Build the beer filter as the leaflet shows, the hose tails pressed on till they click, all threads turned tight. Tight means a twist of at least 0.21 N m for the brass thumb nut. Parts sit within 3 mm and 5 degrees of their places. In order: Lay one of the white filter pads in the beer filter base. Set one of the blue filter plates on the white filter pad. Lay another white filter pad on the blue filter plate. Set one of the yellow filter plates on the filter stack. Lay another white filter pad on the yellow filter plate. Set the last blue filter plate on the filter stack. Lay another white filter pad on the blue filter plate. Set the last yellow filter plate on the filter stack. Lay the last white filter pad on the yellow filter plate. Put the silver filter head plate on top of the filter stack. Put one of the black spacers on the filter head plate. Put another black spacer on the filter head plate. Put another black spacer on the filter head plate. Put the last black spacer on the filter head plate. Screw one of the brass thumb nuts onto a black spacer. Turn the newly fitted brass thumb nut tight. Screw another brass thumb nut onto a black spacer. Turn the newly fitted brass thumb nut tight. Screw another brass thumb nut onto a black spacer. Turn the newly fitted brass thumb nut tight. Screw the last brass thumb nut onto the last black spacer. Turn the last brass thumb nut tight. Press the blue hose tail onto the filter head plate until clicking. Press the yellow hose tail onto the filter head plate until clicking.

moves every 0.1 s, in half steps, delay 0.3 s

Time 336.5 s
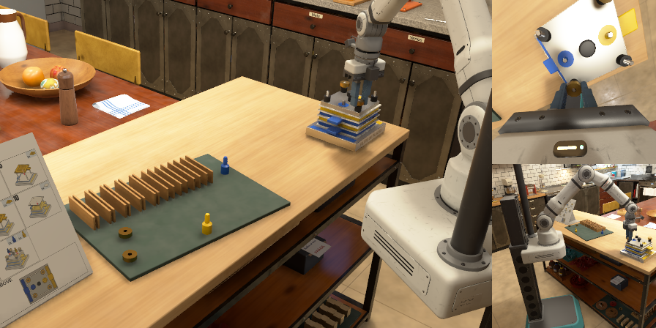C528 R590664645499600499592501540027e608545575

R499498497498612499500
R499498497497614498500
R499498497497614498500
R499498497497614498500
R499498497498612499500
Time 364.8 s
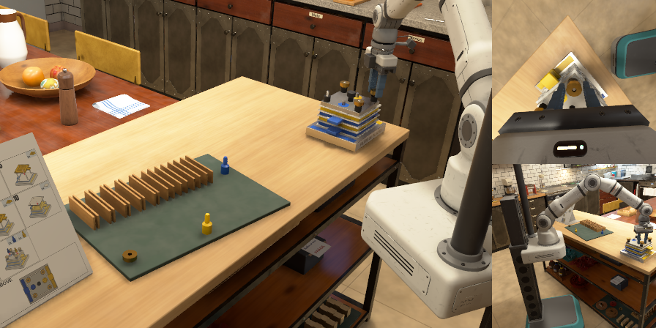C528 R605664665500600498539498408035e615557586

R501498498499380502500
R501498498500380500500
R500500500500380500500
R500500500500380500500
R500500500499380502500
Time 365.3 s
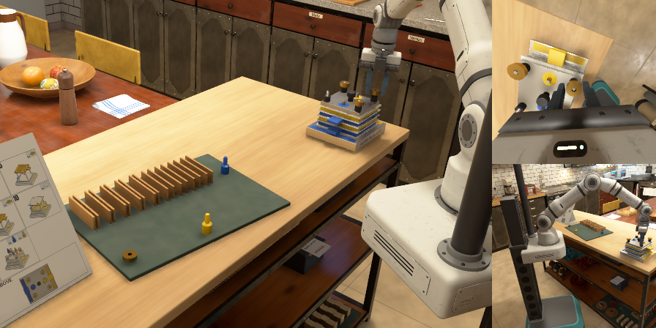C528 R605663665500600498599500486035e615557586

R500500500500382500500
R500500500500382500500
R500500500500380500500
R500498500499380502500
R500500500499380502500
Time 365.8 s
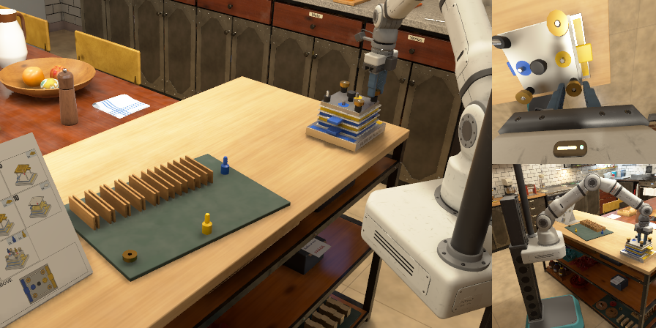C528 R605664665500600499562501578035e615557586

R500500500500388500500
R501500498500426500500
hold
hold
R500500500500500500465
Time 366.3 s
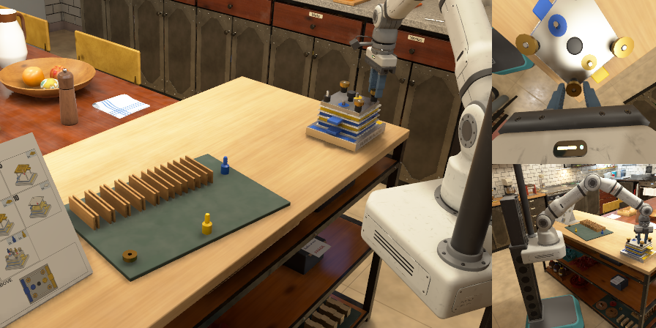C528 R605664665500600498468502595035e615557586

hold
hold
hold
R500498500500508500500
R500498500501544498500
